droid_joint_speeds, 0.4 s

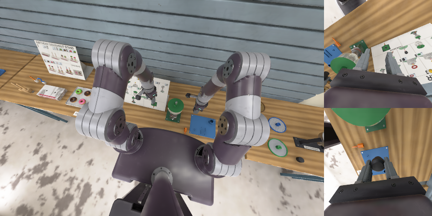R joints -8 29 25 111 -2 15 99, 388 -147 983, 0 -1 -100, 100 -1 0, 36. L joints -1 0 50 102 2 28 -36, 363 179 1042, 0 -1 -100, 59 81 -1, 46. Torso joints 831. Base. Camera 3 14 1686, 43 10 -90, 23 -97 0

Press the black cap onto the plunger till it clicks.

[-0.54, -0.24, -0.21, -0.01, 0.00, 0.46, 0.55, 0.72, 0.74, 0.13, 0.07, -0.05, 0.00, -0.15, -0.66, 0.51, 0.000, 0.000, 0.000, 0.000]
